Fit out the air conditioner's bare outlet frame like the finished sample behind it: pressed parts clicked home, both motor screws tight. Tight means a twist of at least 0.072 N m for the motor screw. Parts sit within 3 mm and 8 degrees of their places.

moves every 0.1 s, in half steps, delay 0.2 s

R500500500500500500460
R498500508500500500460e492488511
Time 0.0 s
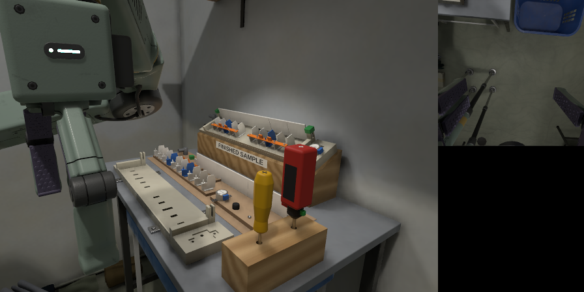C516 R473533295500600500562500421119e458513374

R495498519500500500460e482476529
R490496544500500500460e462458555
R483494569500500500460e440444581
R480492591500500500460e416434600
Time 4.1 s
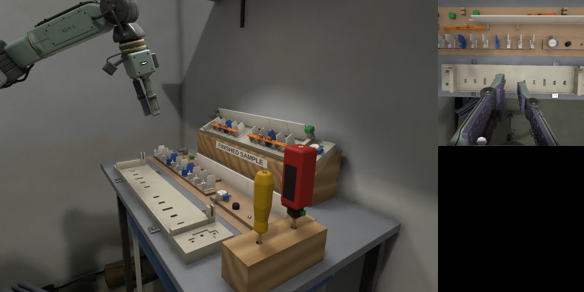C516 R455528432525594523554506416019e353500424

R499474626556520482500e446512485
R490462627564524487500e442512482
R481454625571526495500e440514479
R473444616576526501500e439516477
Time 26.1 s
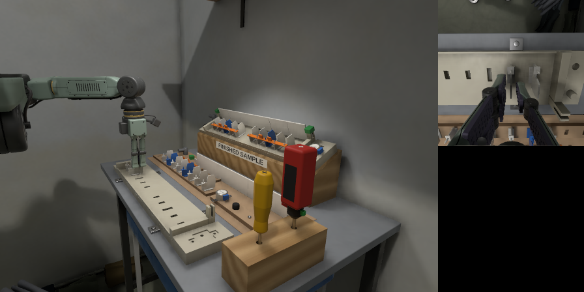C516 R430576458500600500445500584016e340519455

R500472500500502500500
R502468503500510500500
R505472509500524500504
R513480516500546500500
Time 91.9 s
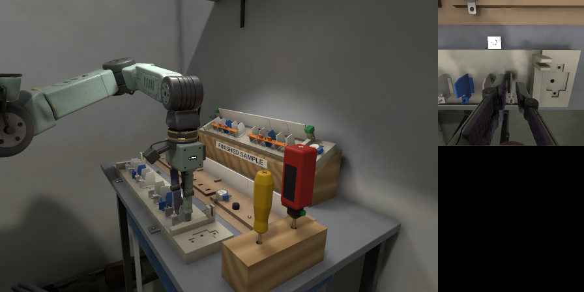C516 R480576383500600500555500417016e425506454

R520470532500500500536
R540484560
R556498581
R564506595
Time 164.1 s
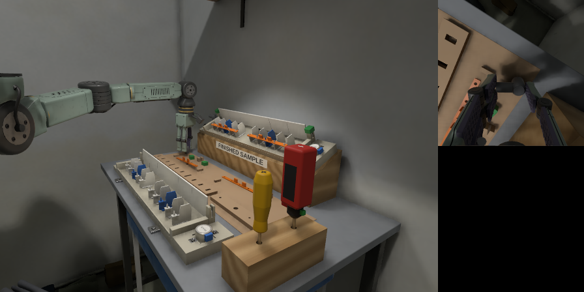C516 R461582527496600501544501590043e396523467

hold
hold
R500500500498500501510
R500500500498500501509
hold
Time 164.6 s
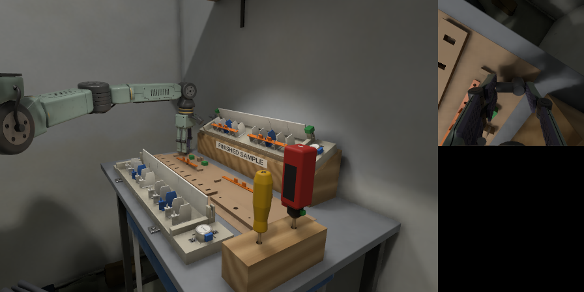C516 R461582527496600500544501590045e396524467

hold
hold
hold
R502486499
R502470499
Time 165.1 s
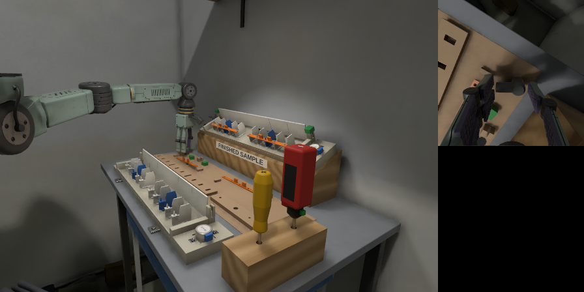C516 R461582527496600500544502590053e396524467

R502460499
R500466500
R502480499
hold
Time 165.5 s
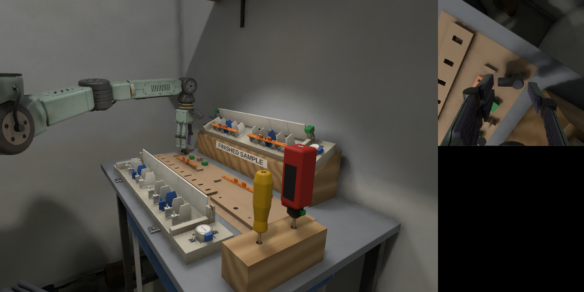C516 R461575527496600500544501590053e397520466

hold
hold
R501498502502492499483
R499498503502480499500
R499496503502462499500
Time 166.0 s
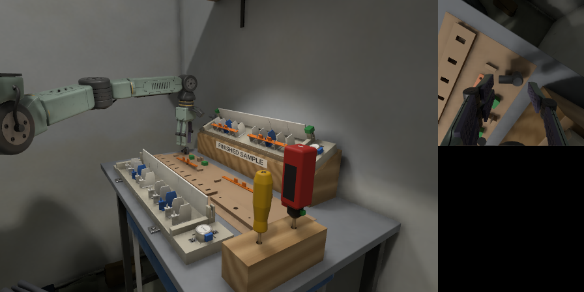C516 R462574527496600501543501590052e397520466

R499496503502446499500
R502496503502432499500
R503496505501428497500
R503494505503424496500
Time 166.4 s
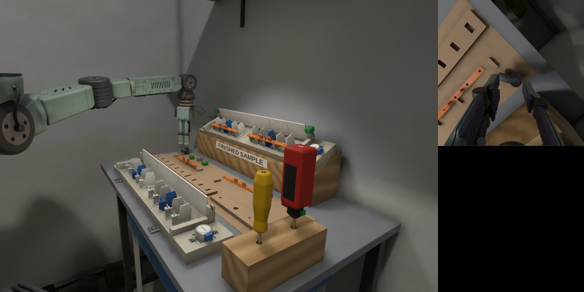C516 R462574528497600500503500600036e398519466

R500494504503422498500
R498494505502424499500
R500496504501424497500
R501498506501424497500
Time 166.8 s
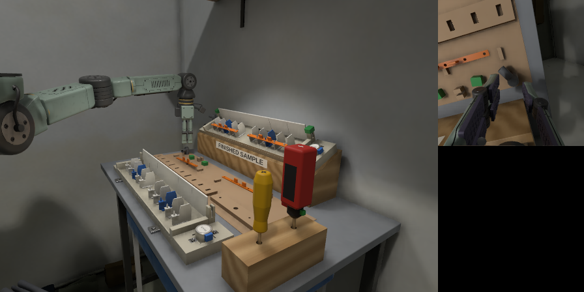C516 R462572529498600501456499590036e398519466

R500502504501424497500
R502506503499434498500
R502512503499448498500
R501516502500470500500
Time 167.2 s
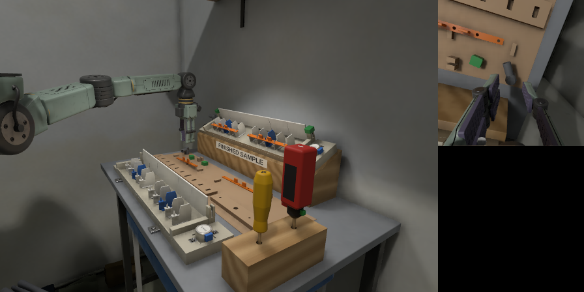C516 R462573530499600500417500556036e399519466

R500520500502486499500
R500514500
R498506501500500500500
hold
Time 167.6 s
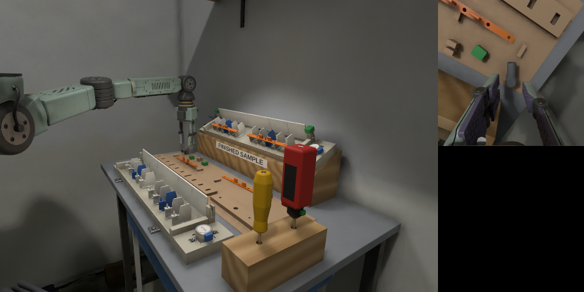C516 R462576530500600500410500544036e398520466

hold
R500508500500502500500
R500518500500504500500
R500532500
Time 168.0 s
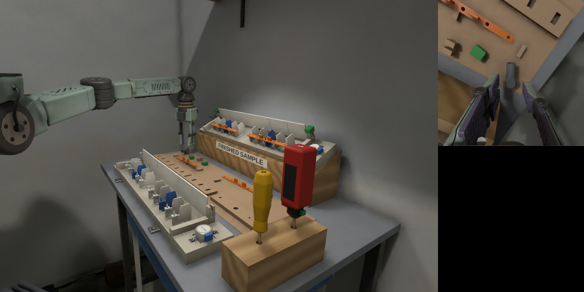C516 R462577530500600500411500545036e398520466

R500538500
R499534498
R500522500
R500510500
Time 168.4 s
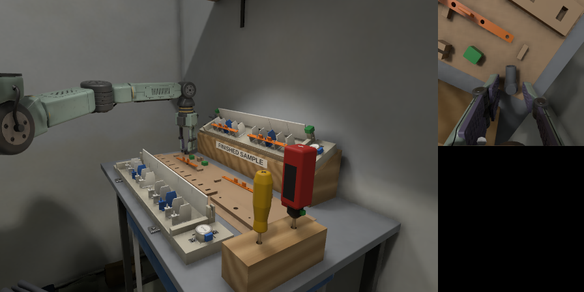C516 R462583530500600500411500546036e398524467

hold
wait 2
R500500500500500500474
hold
hold
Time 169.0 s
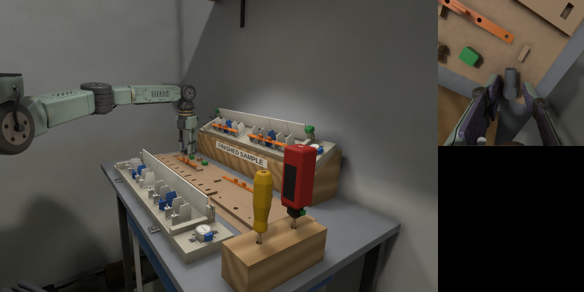C516 R462585530500600500411500546035e397524467

hold
hold
hold
hold
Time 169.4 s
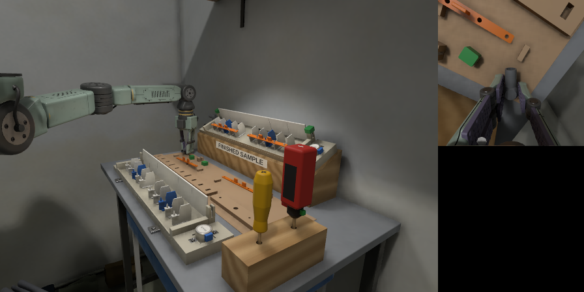C516 R462585530500600500411500546020e397524467

hold
hold
hold
R500486500
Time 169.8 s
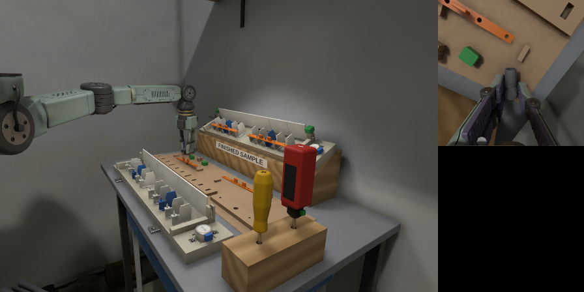C516 R462585530500600500411500546020e397524467

R499468498500502500500
R494442494500508500500
R488424486500518500500
R476424474500534500500
R464436465500550500500
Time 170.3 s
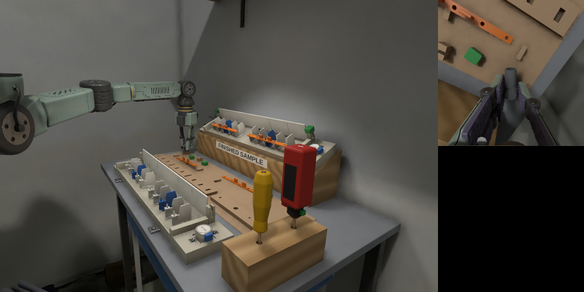C516 R461574529500600500414500551020e395519466

R458454457498558501500
R455468452498564501500
R455480452498564501500e429494496
R452486451497566499500e425502494
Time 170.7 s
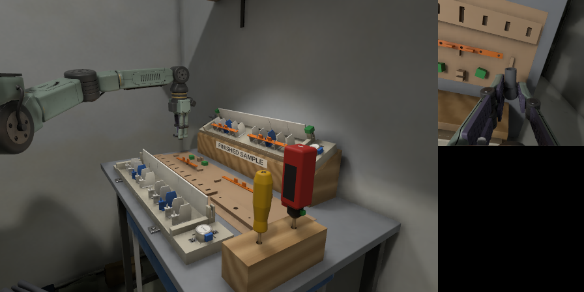C516 R453564521500600501440499580020e381513466

R452492451496566500500
R452496451497566502500
R452500451498568501500
R452502451498568501500
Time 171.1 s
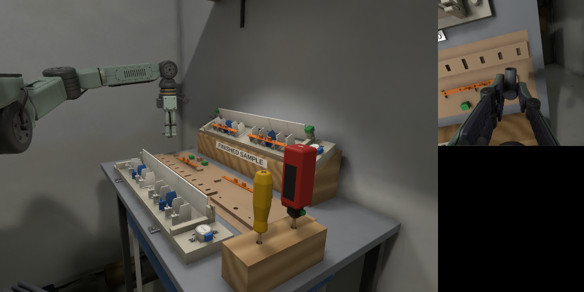C516 R445562512500600501476499597020e367513464

R452504451498568501500
R452506451498566501500
R455508452498566501500
R455512452498566501500
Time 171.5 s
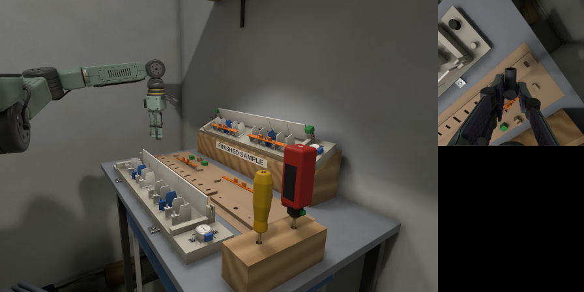C516 R435562502500600501524499597020e353514461

R455520452498566501500
R453526453498564501500
R460540461498556501500
R468550467497546499500
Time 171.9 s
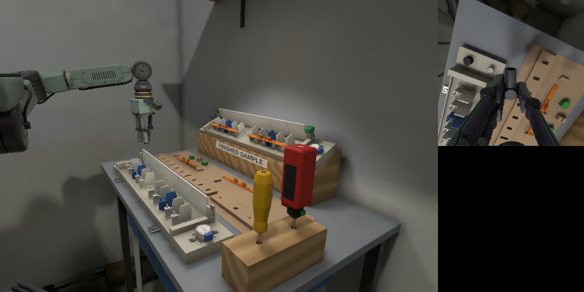C516 R424565491500600501569499573020e342518456

R482548480497528499500
R492538490
R499522498
hold
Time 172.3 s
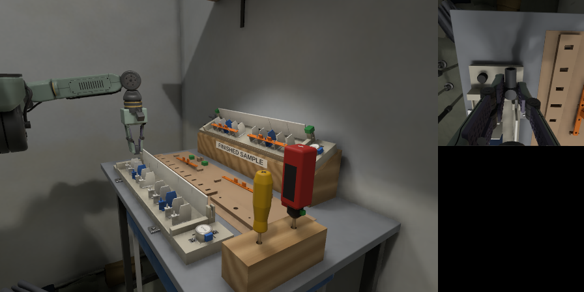C516 R420575486500600500583500555020e336524454

hold
hold
R500506500
R500514500
R500520500
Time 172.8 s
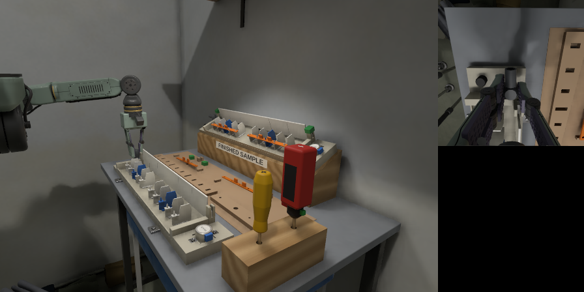C516 R420576486500600500583500556020e336525454

R500520500
R500520500
R500520500
R500518500
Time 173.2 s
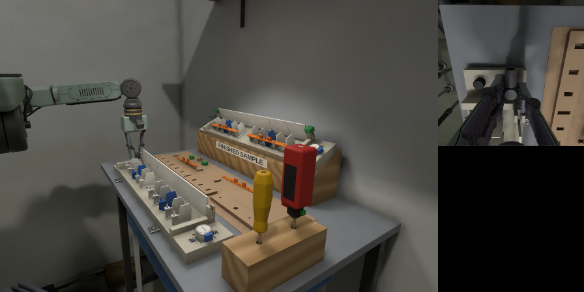C516 R420580486500600500583500556020e336527454

R500518500
hold
hold
hold
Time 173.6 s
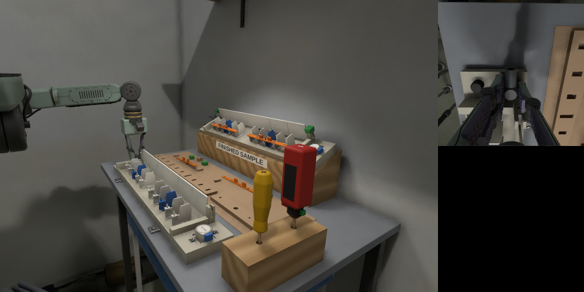C516 R420581486500600500583500556020e336527454

hold
R500508500
R500500500
R500496500
R500492500
hold
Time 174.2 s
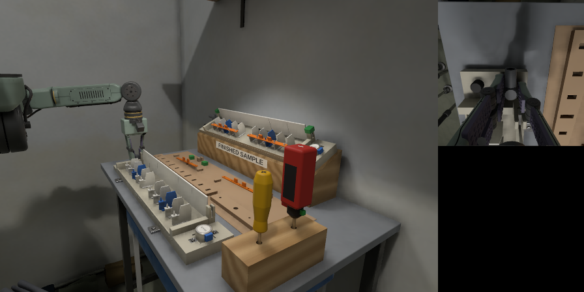C516 R420581486500600500583500556020e336527454

hold
hold
R500496500
R500498500500502500510
R500500500500502500508
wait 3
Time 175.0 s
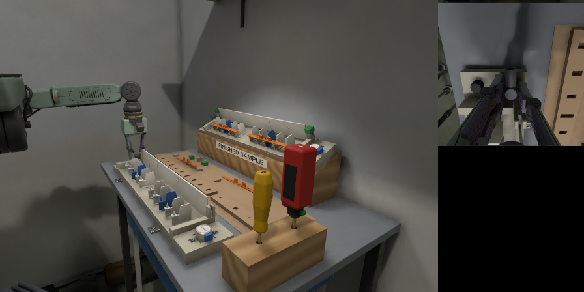C516 R420581486500600500584500555027e336527454

R500500500
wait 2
R500488500
R500474500
R503454501
R511444503
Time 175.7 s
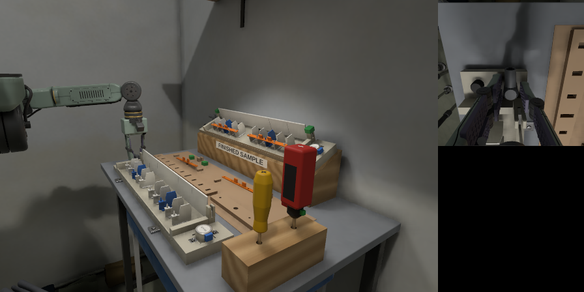C516 R420578486500600500584500555028e336526454

R535442513
R562454520497498499488
R582470528495498498500
R593484531494500497500
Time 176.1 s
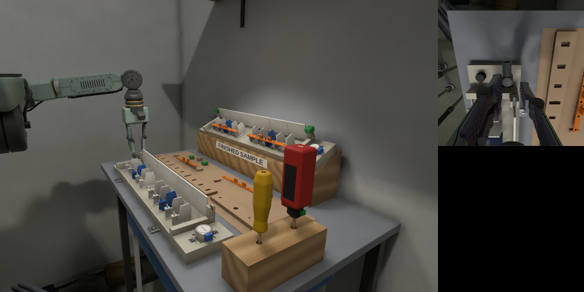C516 R425568488501600500584500555028e343520457

R596494533
R602502535498500497500
R598514532497500495500
R591528532497500495500
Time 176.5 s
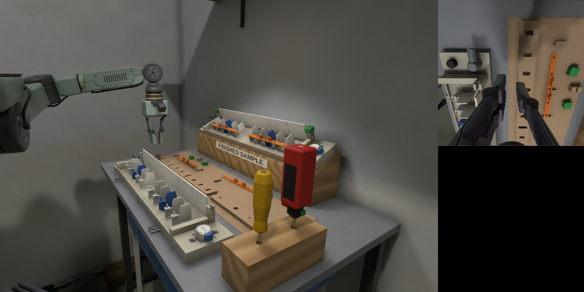C516 R446565495502600495583501555016e362518464

R572546526498500497500
R551556517
R525550509
R509536504
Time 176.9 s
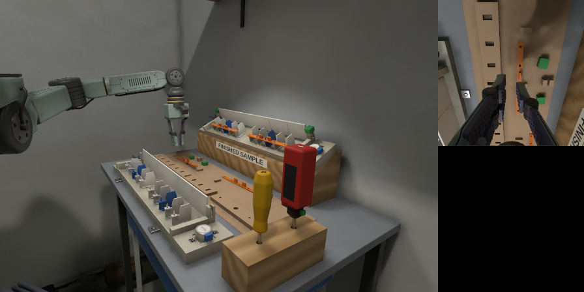C516 R461572500504600493583501555016e377523467

R499520503
hold
hold
hold
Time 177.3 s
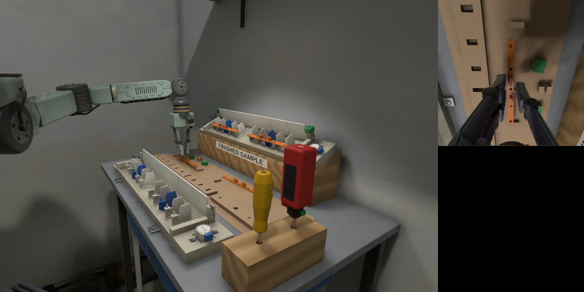C516 R463578501504600493583500555016e378525468

R499512498
R499522498
R499528498
R500522500
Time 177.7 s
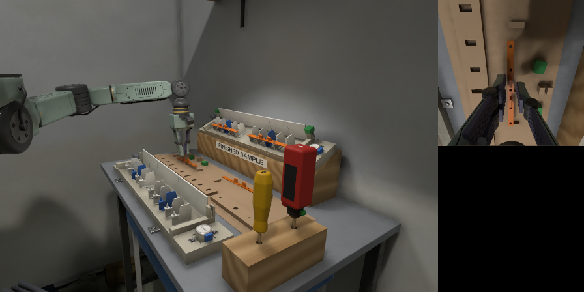C516 R463581500504600494583500555016e378526468

R500514500
hold
hold
R500500500500500500484
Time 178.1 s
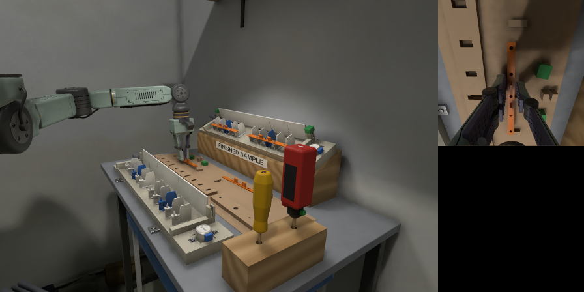C516 R463584501504600494583500555016e378528468

hold
hold
hold
hold
hold
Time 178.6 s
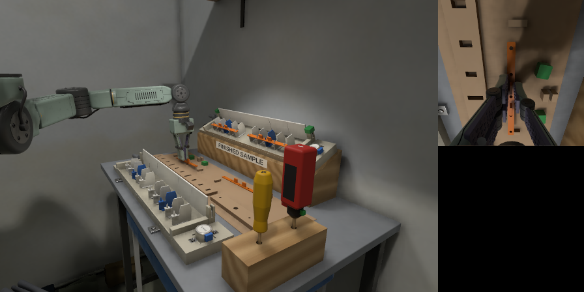C516 R463584501504600494583500555003e378528468

hold
hold
hold
hold
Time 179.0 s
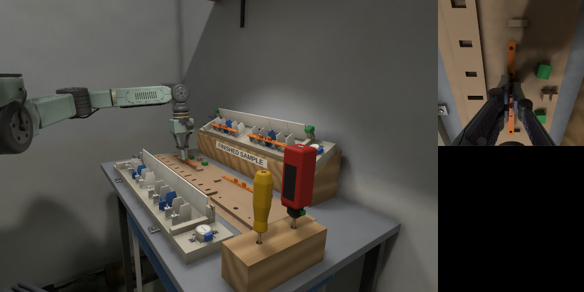C516 R463584501504600494583500555003e378528468

R500486500
R499470498
R496444493e496478497
R489426484e489472497
R475420464
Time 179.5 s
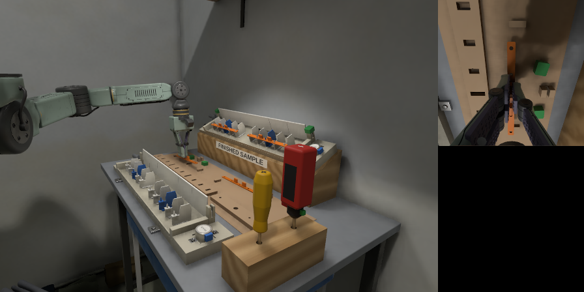C516 R462578500505600494583500555003e377525468

R460428445501500502500
R448448428502500503500
R443464418502500503500
R440482412502500503500
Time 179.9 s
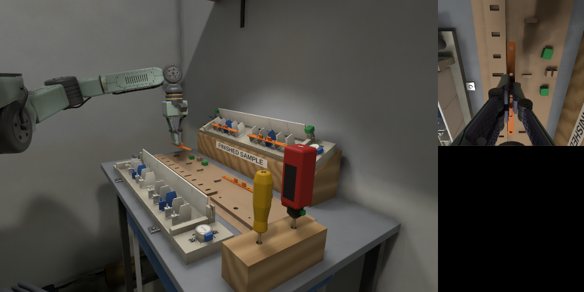C516 R455563490504600496583499555003e368518466

R436492410
R436498410500500504500
R438502409
R438508409502500503500
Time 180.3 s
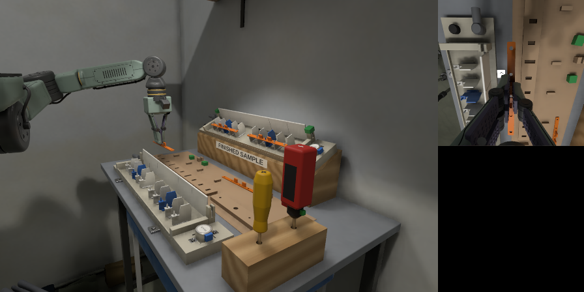C516 R443560472502600498583499555003e353516461

R440516412
R447530426499500503500
R460542440499500503500
R477544467
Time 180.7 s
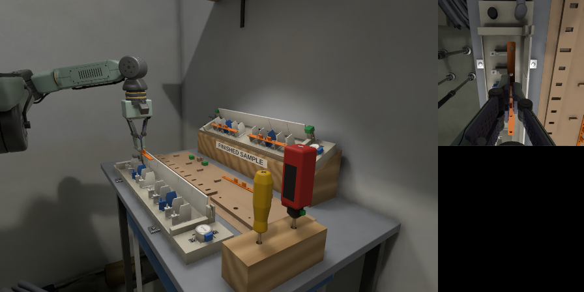C516 R431563454501600500583499555003e341517456

R490534487
R499520498
hold
hold
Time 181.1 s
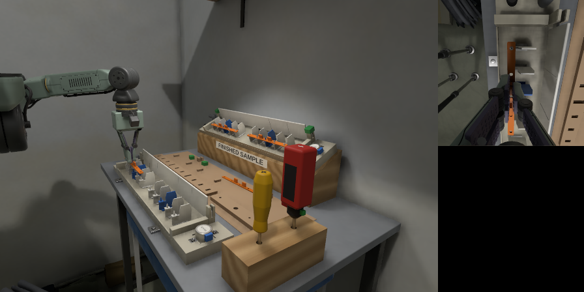C516 R427570450500600500583500555003e338520454

R500500500
hold
R500506500
R499514498
R497518499
R498516501
